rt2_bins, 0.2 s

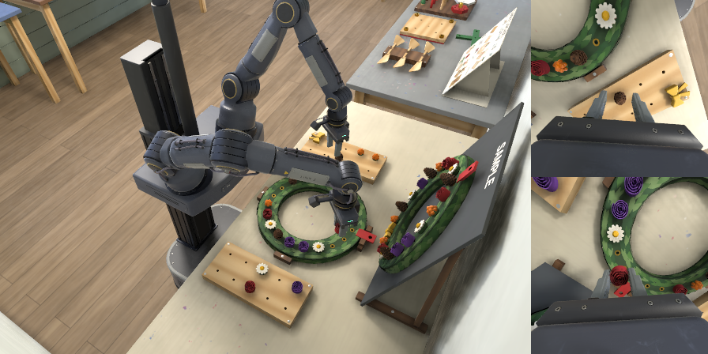R 598 -75 114, 0 0 -100, -71 70 0, 32. L 425 246 101, 0 0 -100, -81 59 0, 45. Base. Camera 825 -769 1105, -39 56 -73, 85 53 -5

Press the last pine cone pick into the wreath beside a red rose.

0 133 143 119 128 128 128 207 136 143 119 127 128 148 150 128 128 128
